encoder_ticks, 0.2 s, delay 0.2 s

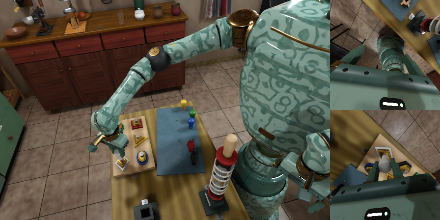R joints 78 36 -98 48 114 -80 10, 574 -375 101, 0 0 -100, 43 -90 0, 32. L joints 90 45 -104 142 102 -99 130, 282 157 220, 4 0 -100, 0 -100 0, 110. Torso joints 382. Base. Camera 687 140 810, -42 -58 -70, -78 63 -6
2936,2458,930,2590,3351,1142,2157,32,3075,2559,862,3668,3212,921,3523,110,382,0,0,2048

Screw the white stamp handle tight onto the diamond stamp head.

2951,2452,887,2581,3385,1158,2768,0,3074,2559,862,3668,3210,921,3523,110,383,0,0,2048
